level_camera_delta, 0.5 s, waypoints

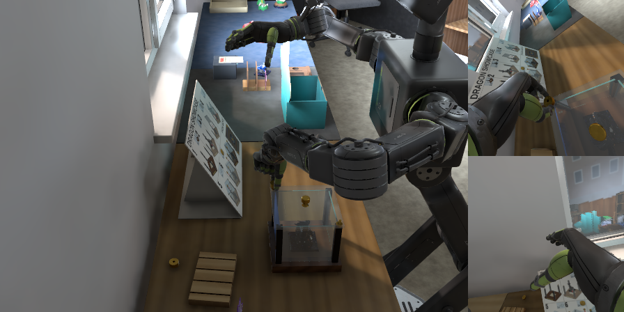R 28 477 1237, -50 47 -72, -86 -35 37, 96, tips 15 -12 123, 21 106 124, 4 106 125, -13 107 122, -28 104 102. L 92 778 1068, 0 100 0, 15 0 -99, 10, tips 15 -30 124, 15 -66 125, 7 -45 68, -9 -41 61, -21 -41 55. Camera 1754, -1 54 84, 100 2 0

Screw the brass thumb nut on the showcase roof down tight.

R500500500500500500500 L500500500501500499490t495485497i505514496m500500500r500500500l500500500
